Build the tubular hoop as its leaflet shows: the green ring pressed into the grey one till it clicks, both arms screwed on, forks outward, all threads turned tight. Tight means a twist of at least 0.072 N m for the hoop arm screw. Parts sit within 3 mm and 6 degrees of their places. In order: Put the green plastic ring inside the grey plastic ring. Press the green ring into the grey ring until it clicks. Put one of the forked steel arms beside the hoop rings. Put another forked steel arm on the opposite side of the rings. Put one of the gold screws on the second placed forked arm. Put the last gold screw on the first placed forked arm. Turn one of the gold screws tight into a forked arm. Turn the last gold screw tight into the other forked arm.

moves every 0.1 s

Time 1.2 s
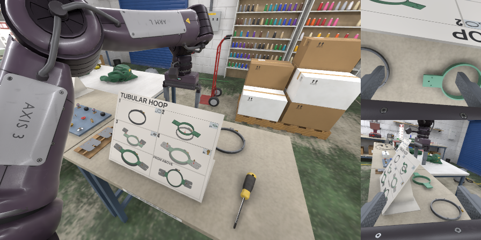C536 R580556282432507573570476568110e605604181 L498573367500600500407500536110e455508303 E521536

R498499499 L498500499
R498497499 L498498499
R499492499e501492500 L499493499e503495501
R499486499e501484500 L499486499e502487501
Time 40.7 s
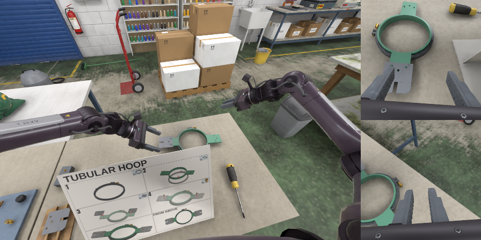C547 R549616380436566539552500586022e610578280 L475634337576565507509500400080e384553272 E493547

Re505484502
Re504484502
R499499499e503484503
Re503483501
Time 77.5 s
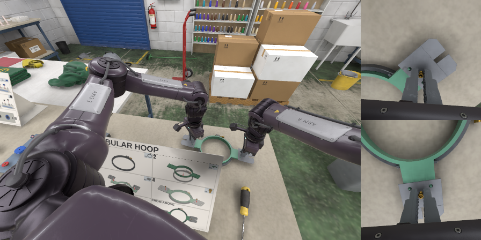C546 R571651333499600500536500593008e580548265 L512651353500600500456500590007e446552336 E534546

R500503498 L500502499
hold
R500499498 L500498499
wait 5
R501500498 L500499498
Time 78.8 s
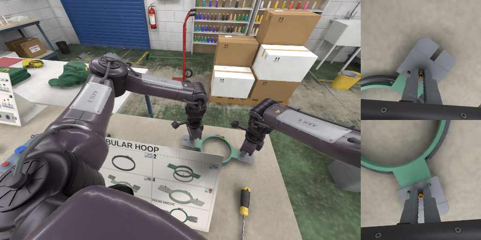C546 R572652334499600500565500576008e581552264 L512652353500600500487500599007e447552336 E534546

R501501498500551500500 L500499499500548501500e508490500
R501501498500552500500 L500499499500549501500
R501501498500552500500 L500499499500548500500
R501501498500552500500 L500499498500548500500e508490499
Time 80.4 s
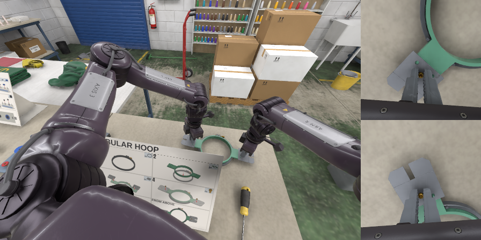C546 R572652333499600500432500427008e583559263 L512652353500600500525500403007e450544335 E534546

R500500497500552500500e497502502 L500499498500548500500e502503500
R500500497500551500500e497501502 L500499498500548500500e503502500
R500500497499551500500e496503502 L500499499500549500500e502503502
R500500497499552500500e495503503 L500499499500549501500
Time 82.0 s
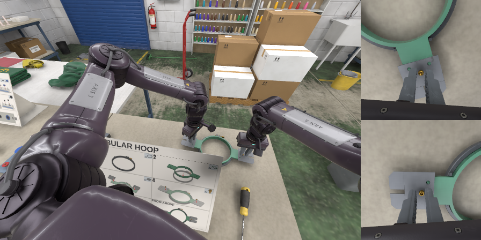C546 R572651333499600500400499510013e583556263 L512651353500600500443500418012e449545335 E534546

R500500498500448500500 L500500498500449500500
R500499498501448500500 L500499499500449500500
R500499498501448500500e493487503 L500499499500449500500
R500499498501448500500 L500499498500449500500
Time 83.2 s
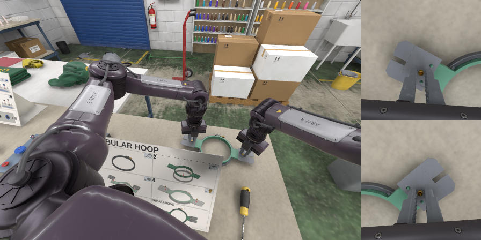C546 R572651333499600500568501427013e581549264 L512650353500600500598500519012e445555336 E534546

R500499498500448500500e497502502 L499499499500449500500e504499501
R500499498500448500500e495503503 L500499499501449500500
R500499498501447500500e497501502 L501499498501449500500e503500499
R500499498501447500500e499504501 L500499498500449500500
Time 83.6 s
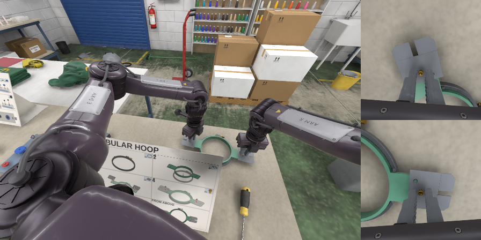C546 R572651333499600500600501500013e581548264 L512651353500600501556500583012e445554335 E534546

R501499498501448500500 L500499498500450500500e503502501
R501499498500448500500e497503502 L500499499500449500500e505498501
R500499498500448500500 L500499499500449500500
R500500498500448500500e498502502 L500499498500449500500e504501501
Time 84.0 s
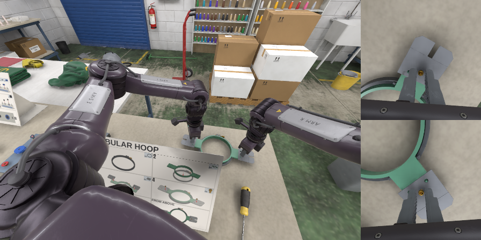C546 R572650333499600500569501572013e580547264 L512650353500600500481500598012e445554336 E534546

R500499498501448500500e497503502 L500499498501449500500e503497500
R501500498501448500500 L500499498501449500500
R500499498500451500500 L500499498500453500500
R500498498500470500500 L500499499500471500500
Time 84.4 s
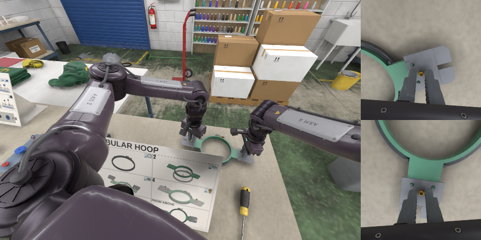C546 R572651333499600500498500600013e579545265 L512651353499600500418499557012e445556336 E534546

hold
hold
hold
R500503499500500500500 L500502498500500499500
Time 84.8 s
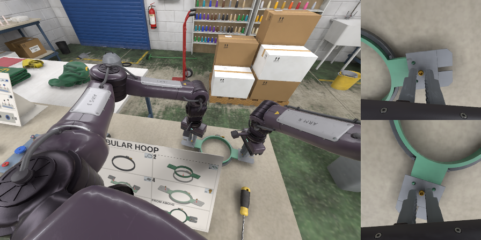C546 R572651333499600500490500599013e579545264 L512651353499600500414499550012e445557336 E534546

R499505499500500499487 L500505498500500499487
R499503499 L500504499
hold
hold
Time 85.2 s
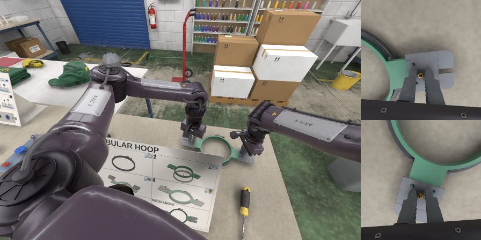C547 R572652333500600500490500599013e578546265 L512652353500600500414500550012e445558335 E534546

hold
L500499498
R500499498500503500500 L500499498500504500500
R500499498500522500500 L500499498500523500500e505495501
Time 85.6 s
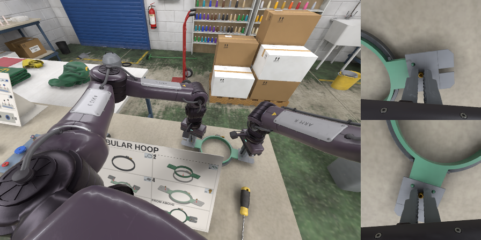C546 R572652333500600500491500600008e578546265 L512652353500600500415500552007e445557335 E534546

R500499498501543500500 L500499498500543500500
R500500498501552500500 L500499498500552500500
R501499498500553500500 L500499499500553500500e506489501
R500499498500553500500 L500499499500553500500
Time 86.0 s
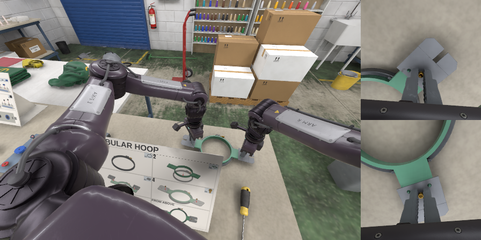C546 R572652334500600500561500580008e580551264 L512652353500600500472500596007e446553336 E534546

R500500498500553500500 L500499499500553500500
R500500497500553500500 L500499498501553500500
R500499498500552500500 L500499498501553500500e507490500
R500499498500552500500 L500499499500554500500
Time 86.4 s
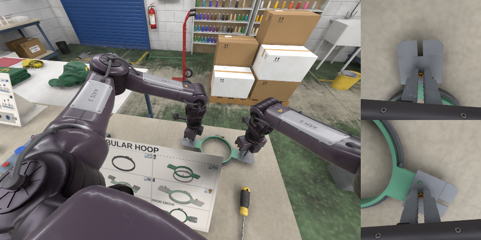C546 R572653334500600500599500510008e581557264 L512653353500600500551500586007e448550336 E534546

R500499498501553500500 L500499499500553500500
R500499498501553500500e499505501 L500499498500553500500e509490499
R500499497500553500500 L500499498501553500500e507492499
R500499498500553500500e496503501 L500499498501553500500e504497500
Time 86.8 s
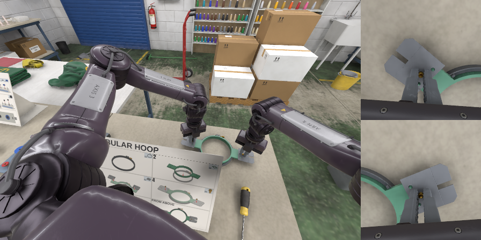C546 R572652333500600500575500434008e582560263 L512652353500600500598500521007e450545335 E534546

R500499498500553500500e495499503 L500499499500553500500e503502501
R500499498500553500500e495501502 L500499499500554500500
R499499498500553500500e496502502 L500499499500553500500e503501501
R500499498500553500500e495501502 L501499498500553500500
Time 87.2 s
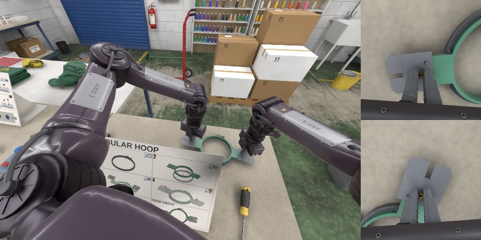C546 R572652333500600500503500400008e582559263 L512652353500600500581500442007e450544335 E534546

R500499498500552500500e495500502 L501499499500553500500e502503501
R499499498500553500500e495503502 L501499499500554500500
R499499498500553500500e496502502 L500499499500553500500e502502502
R499499498501553501500e498501502 L500498498500553500500
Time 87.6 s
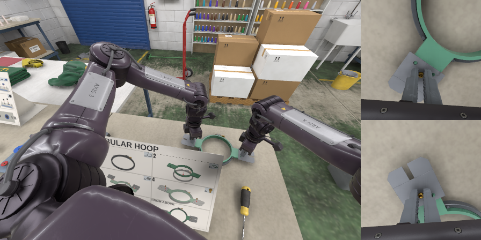C547 R572651333500600500429500429008e582559263 L512652353499600500513500401007e450544335 E534546

R500499498501553501500e498501500 L501499498500553499500e501504500
R500499497500553500500e495502503 L501499498500553499500
R499499497500549500510e495499504 L500498498500549500510
R499499498500530500505 L500498498500531500505
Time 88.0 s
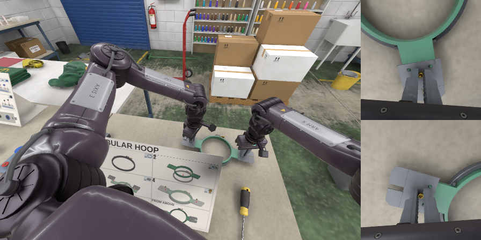C547 R572652333500600500400500501008e582559263 L512652353500600500438500422007e451543335 E534546

R500499498500510500500 L501498498
hold
hold
R501496497 L499497499
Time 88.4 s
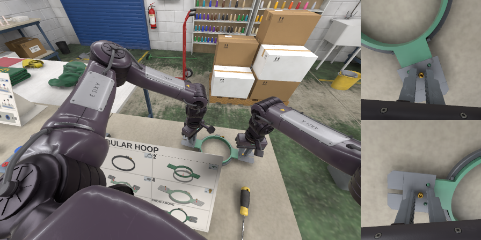C546 R572652334500600500401500510018e582559264 L512652353500600500431500428012e451543335 E534546

R501494497500497500500 L500494499500496500500
R500495498500481500500 L500495498500477500500
R500498498500464500500 L500498498500457500500
R500499498500457500500 L499500499500448500500
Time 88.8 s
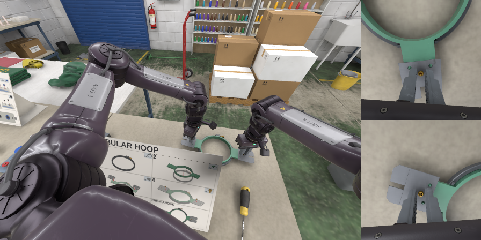C546 R572651334500600500402500481013e582557264 L512651353500600500460500408012e449544335 E534546

R500499498500456501500 L500499499500447500500
R500499498500456500500e494489504 L500499498500447500500
R500499497501457500500 L500499498500447501500
R500498497500457500500 L500499498500447501500e502509501
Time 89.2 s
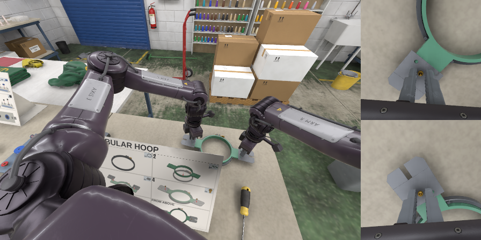C547 R572650333500600500435500424013e581551264 L512650353500600500540500408012e447549335 E534546

R501499498500456500500 L500499499500447500500
R500500498500456500500e495498503 L500499499500447500500
R500499498501457500500 L500499498500447500500
R500499498501457500500e497503501 L501499498501447500500
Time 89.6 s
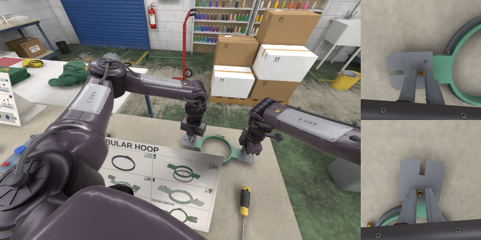C547 R572650333500600500498500400013e580548264 L512650353501600500594499467012e445554335 E534546

R501499498500456500500e497506502 L500500498500447501500
R501500498500456500500e496505502 L500499499500447500500e505500500
R500499498500456500500e497504502 L500499499500447500500
R500499498500456500500e497503502 L500498499500447500500e505500500
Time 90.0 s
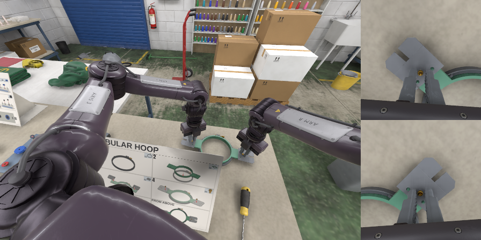C546 R572650333500600500561500421013e580549264 L512650353500600500589500546012e445555336 E534546

R500499498500456500500e496502502 L499500498500446500500e505499501
R500499498500456500500e498502502 L500499498500446500500
R500499498500457500500e498504502 L500499498500447500500e504501500
R500499498500457500500 L500499499500447500500
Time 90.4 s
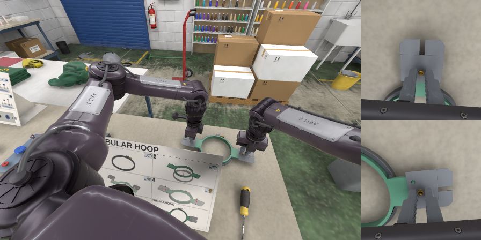C546 R572650333500600500597500477013e580549264 L512651353500600500526500597012e445555336 E534546

R500500498500456500500e497501502 L501499499500447500500e505503500
R500499498500456500500e499505501 L499499498500447500500e506498502
R500499498500456501500 L500498499500447500500
R501499498500456500500e497502502 L500499498500447500500e504501500
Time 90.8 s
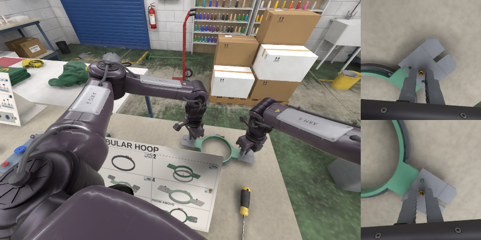C546 R572650333500600500590500543013e580548264 L512650353500600500447500585012e445555336 E534546

R500499498501459500500e500506500 L499500498500450500500e504498501
R500500498500475500500 L501498499500469500500
hold
hold
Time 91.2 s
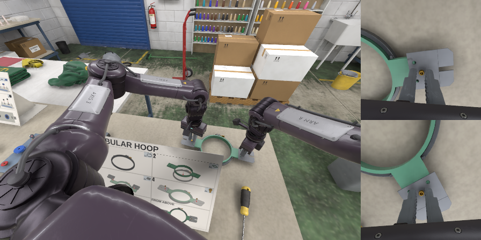C546 R572650333500600500567500575013e580548264 L512649353500600500414500550012e445554336 E534546

hold
R500502498500500501500 L499503498500500500500
R500504499500500501487 L499506498500500500487
L499504499
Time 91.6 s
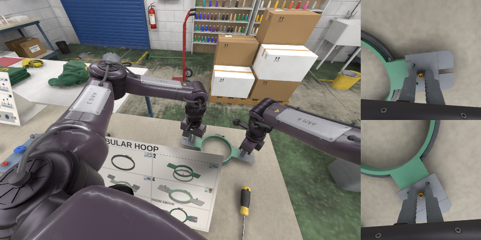C546 R572651334499600500567501574013e579549265 L512651353500600500414500551012e445555336 E534546

R500500498
hold
hold
hold
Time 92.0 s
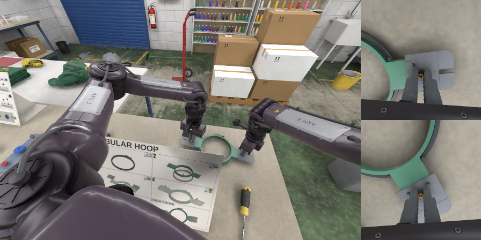C547 R572651334499600500567501574008e579549265 L512651353500600500414500551007e445555336 E534546

R500499498501504500500 L500499498500504500500
R500499498501521500500 L500499498500522500500
R500499498500539500500 L500499498500542500500
R501499498500546500500 L500499498500552500500e507489501
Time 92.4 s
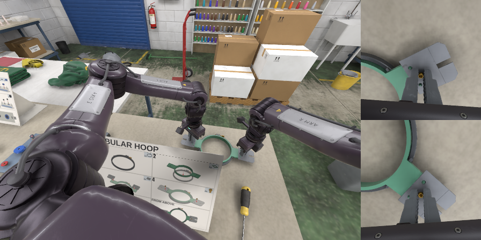C547 R572651334500600500591500542008e581551264 L512652353500600500444501583007e445554336 E534546

R500499498500548500500 L500499498501553500500
R500499498500548500500 L500499499501553500500
R500499497500548501500 L500499499500553500500
R500499498500548501500 L500499499500553500500e508490500
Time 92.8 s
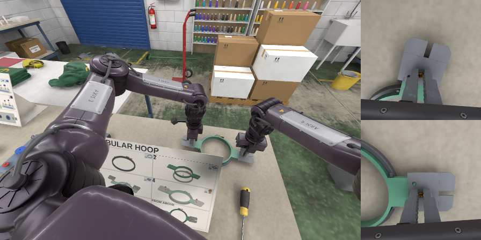C546 R572653334499600501595501469008e582557264 L512653353500600500522500597007e447551336 E534546

R500499498499548500500 L500499499500553500500
R500499497499548500500e495508503 L500499498500553500500
R500499497500548500500e498502502 L500499498501553500500
R500499498500548500500 L500499498501553500500e505497500
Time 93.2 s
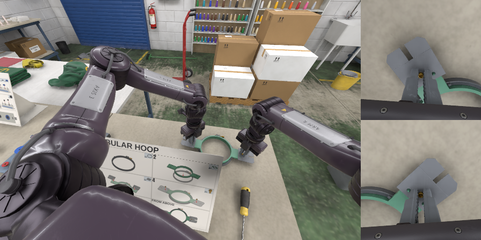C547 R572652334499600500549501413008e582560263 L512653352500600500587500550007e449546335 E534546

R500499498500548500500e496502502 L500499498500553500500
R500499497500548500500e496498503 L500499499500552500500e504499499
R500499497499548500500 L500499499500553500500
R500499498499548500500e495502503 L500499499500553500500e503501502
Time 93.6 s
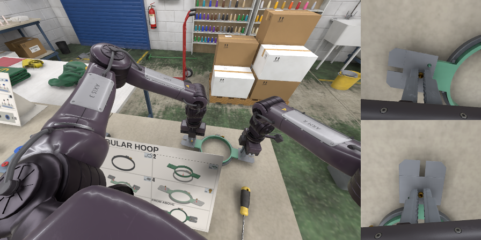C546 R572652334499600500477500403008e582560263 L512652353500600500596500471007e450544335 E534546

R500499497500549500500e496498503 L500498499500553500500
R500499498500548500500 L500499499500553500500e500504501
R501499498500548500500e496504501 L500499498500553500500
R500499497500548500500e496500502 L499499498500553500500e502503500
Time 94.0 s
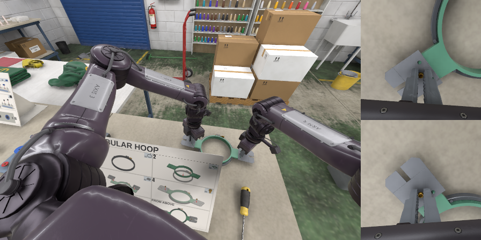C547 R572652334500600500417500445008e582560263 L512652353500600500544500410007e450545335 E534546

R500499497500548500500e496499503 L500498499500553500500
R500499498500548500500e495502502 L500499499500552500500e503500500
R501499498500548500500e495502503 L500498498500553500500
R500499497500549501500e495501502 L500498498500553500500e501504499
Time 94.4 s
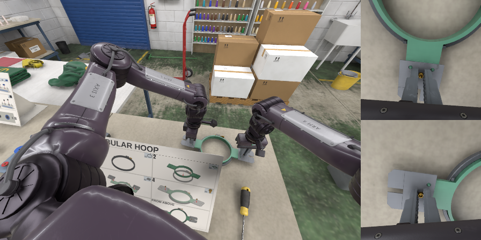C547 R572652334500600500401500516008e582559263 L512652352499600500464500407007e450544335 E534546

R500499497500545501510e496501503 L500499499500549500510
R500499497500527500505 L499499499500530500505
R500499498500509500500 L500498499500510500500
hold
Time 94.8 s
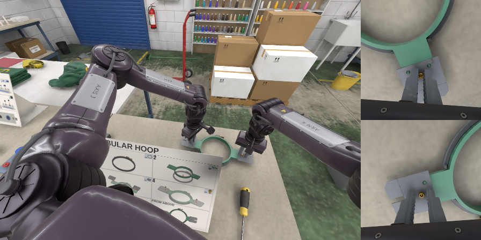C546 R572653334499600500412499548013e582561263 L512654353500600500433500426009e451545335 E534546

hold
hold
R500498497
R500496497 L500497498
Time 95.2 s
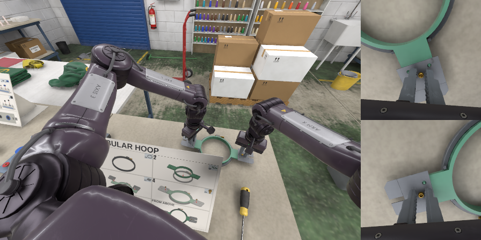C546 R572653334499600500412499548013e582560263 L512653353500600500433500426012e451545335 E534546

R500494498500496500500 L500494498500497500500
R500495498500477500500 L500495498500479500500
R500498498500457500500 L500498499500460500500
R500499498501449500500e495489502 L499499499501452500500
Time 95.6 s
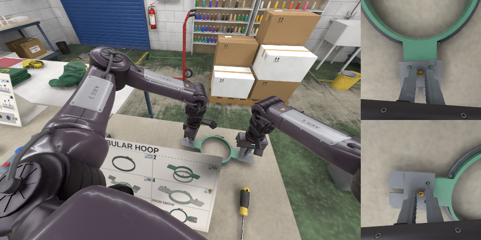C546 R572652334499600500400499505013e582558264 L512652353500600500469500405012e449546335 E534546

R500499498501448500500 L500499499501451500500
R501499497500447500500 L500499498500451500500
R500499498500447500500 L500499498500451500500
R500499498501447500500 L500499499500451500500
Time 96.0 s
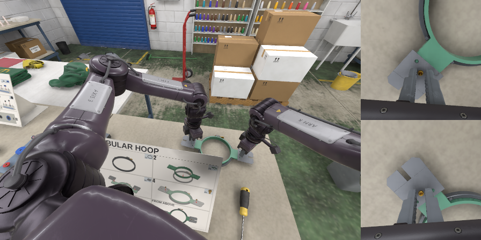C546 R572652334499600500428499431013e581553264 L512652353500600500543500410012e447551336 E534546

R500499498501447500500 L500499499500451500500
R500499498501447500500e495498501 L500499498501451500500
R500499498501447500500e497503501 L500499498501451501500e502508500
R501499497500447500500e497504502 L500499498500451500500
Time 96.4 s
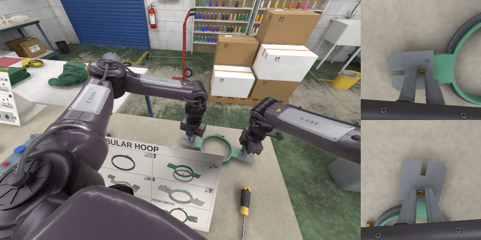C547 R572650334499600500502500400013e580549264 L512650353500600500593500464012e445554335 E534546

R501499498500447500500e498503503 L502498499500451500500
R499501497501447500500e498504501 L499500498500451500500e504502500
R500499498501447500500e498503501 L500499499500451500500
R501498498501447500500e495501502 L500499499500451500500e503501501
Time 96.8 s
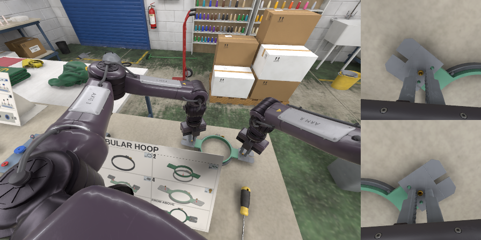C546 R572650334499600500575501433013e580548264 L512650353500600500592500538012e445555336 E534546

R500499498500447500500e495502503 L500500498500451500500e505498501
R500499498501447500500e495503502 L500499499501451500500
R500500498501447500500e498504501 L500499499500452500500
R500499498501447500500e498504501 L500499498500451500500e504500500
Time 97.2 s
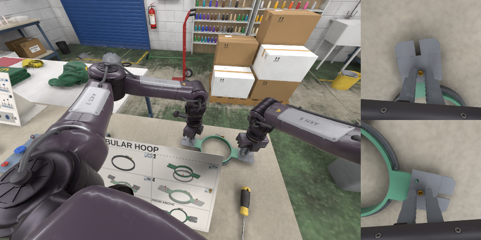C546 R572650334499600500600501510013e580548264 L512650353500600500541500591012e445555336 E534546

R500499498500447500500e496503503 L499499498500451501500
R501498498501447500500e495501502 L501497499500451500500e505498501
R500500498501447500500e496505502 L500500498500451500500e503501499
R500500498500447500500e497505503 L500499498500451500500
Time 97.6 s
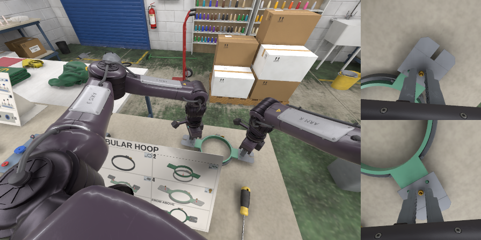C546 R572650334499600500561500579013e580549264 L512651353500600500467500594012e445555336 E534546

R500499498500447500500 L500499499500451500500e503501501
R500500498501447500500 L499500499500451500500e503499501
R500499498501451500500e494493502 L500499499500454500500
R500498498500470500500 L501498498500472500500
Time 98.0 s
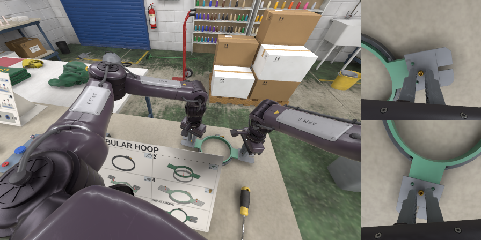C546 R572650334499600500491500600013e579545265 L512651353500600500414500551012e445555336 E534546

R500499498500490500500 L500499498
L500499499500499500500
hold
hold
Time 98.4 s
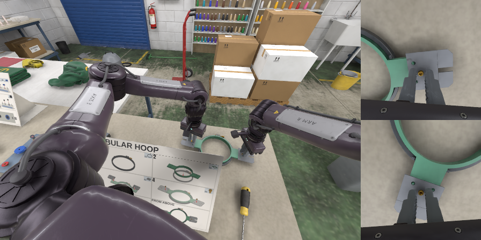C546 R572650334499600500487500599013e578545265 L512651353500600500413500549012e445556335 E534546

R500502498 L500502498
R500505498500500500487 L500505498501500500487
R500504498
hold
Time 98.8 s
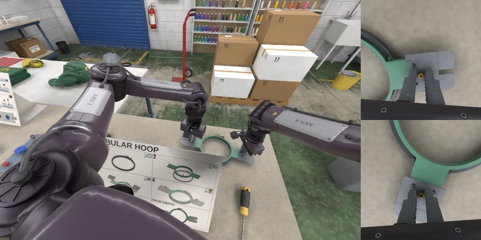C547 R572652334499600500487500599012e578546265 L512652353500600500413500549012e445556335 E534546

hold
R500499498
hold
R500499498500504499500 L500499499500504500500
R500499498500523500500 L500499499500523500500
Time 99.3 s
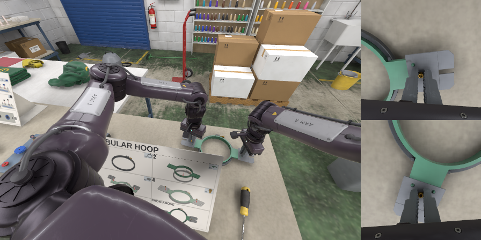C546 R572652334500600500490500599008e578546265 L512652353500600500414500551007e445556336 E534546

R500499498500543500500 L500499498500543500500
R501499498500552500500 L500499498500551501500e508490501
R500499498500553500500 L500499498500553501500
R500499498500553500500 L500499499500553500500
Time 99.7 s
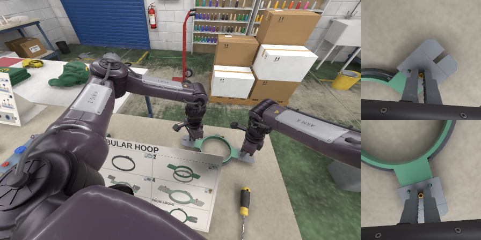C546 R572652334500600500559500581008e580552265 L512653353499600500470500595007e446553336 E534546

R500499498500553500500 L500499499500553500500e507491500
R500499498500553500500 L500499499500553500500
R500499498500553500500 L500499498500553500500
R500499498500553500500 L500499498500553500500e507491500
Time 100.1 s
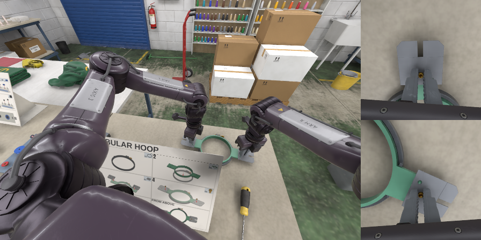C546 R572652334500600500599500511008e581557264 L512652353500600500549500587007e448549335 E534546

R500499497500553500500 L500499498500553500500
R500499497500553500500e497505501 L500499498500553500500
R500499497500553500500e496501503 L500499498500553500500
R500499498500553500500e496501501 L500499499500553500500e505498500
